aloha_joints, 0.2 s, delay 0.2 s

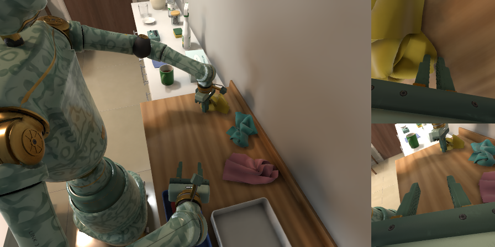R joints 13 48 -7 102 137 -80 -47, 443 -232 165, 23 92 -32, 97 -24 -1, 49. L joints 75 15 -86 48 101 -85 13, 604 147 14, 6 -6 -100, -72 -70 0, 12. Torso joints 357. Base. Camera 371 -551 767, 12 63 -77, 98 -20 -1
[1.310, 0.255, -1.494, 0.838, 1.755, -1.475, 0.224, 0.11, 0.226, 0.835, -0.121, 1.786, 2.390, -1.397, -0.821, 0.44, 0.357, 0.000, 0.000, 0.000]

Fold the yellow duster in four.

[1.304, 0.248, -1.483, 0.803, 1.757, -1.463, 0.182, 0.01, 0.229, 0.836, -0.122, 1.785, 2.390, -1.398, -0.819, 0.45, 0.357, 0.000, 0.000, 0.000]
